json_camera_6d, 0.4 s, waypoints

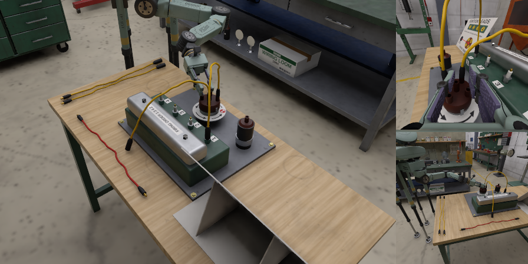R 28 -166 1236, 31 82 -49, -94 21 -25, 30. Base. Camera 864, 1 -74 -67
{"arm": {"position": [0.028, -0.166, 1.236], "rotation": [0.100, -0.537, -0.837, -0.945, 0.212, -0.249], "gripper": 0.030}, "base": [0.000, 0.000, 0.000]}

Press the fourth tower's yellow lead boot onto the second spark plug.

{"arm": {"position": [-0.012, -0.227, 1.207], "rotation": [0.154, -0.470, -0.869, -0.928, 0.234, -0.290], "gripper": 0.036}, "base": [0.000, 0.000, 0.000]}
